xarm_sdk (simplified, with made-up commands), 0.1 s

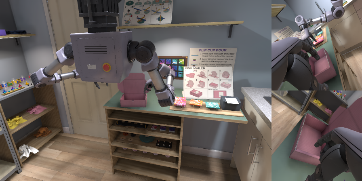R 413 -170 941, -1 0 -100, 9 100 0, 63, tips 15 -3 125, 25 96 127, 5 55 109, -11 40 66, -27 38 59. L 291 194 1014, 7 -33 -94, -20 92 -34, 40, tips 15 -9 124, 24 -84 126, 5 -44 74, -11 -40 66, -27 -37 60. Base. Camera -846 -445 1448, 89 29 -36, 29 -96 -4
right.set_servo_cartesian([412.7, -170.0, 940.7, -180.0, -0.3, 174.8])
right.set_gripper_position(562)
right.move_thumb(14.8, -2.8, 125.4)
right.move_index(25.0, 96.0, 126.8)
right.move_middle(5.0, 55.3, 108.7)
right.move_ring(-11.3, 40.4, 65.6)
right.move_little(-27.1, 37.8, 59.3)
left.set_servo_cartesian([291.4, 194.1, 1014.1, -160.0, -0.1, -167.8])
left.set_gripper_position(352)
left.move_thumb(14.8, -9.0, 123.9)
left.move_index(23.8, -83.8, 125.9)
left.move_middle(5.0, -43.7, 74.3)
left.move_ring(-11.3, -40.3, 66.1)
left.move_little(-27.0, -37.3, 59.6)
base.move(0.0, 0.0, 0.0)

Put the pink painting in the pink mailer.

right.set_servo_cartesian([412.7, -170.0, 940.6, -180.0, -0.3, 174.8])
right.set_gripper_position(850)
right.move_thumb(14.8, -12.6, 123.7)
right.move_index(26.4, 105.2, 124.9)
right.move_middle(5.0, 103.3, 125.7)
right.move_ring(-11.5, 40.4, 65.1)
right.move_little(-27.1, 37.8, 59.4)
left.move_thumb(15.0, -9.6, 124.4)
left.move_index(24.1, -84.4, 125.9)
left.move_middle(5.0, -43.7, 74.5)
left.move_ring(-11.3, -40.3, 66.2)
left.move_little(-27.2, -37.3, 59.7)
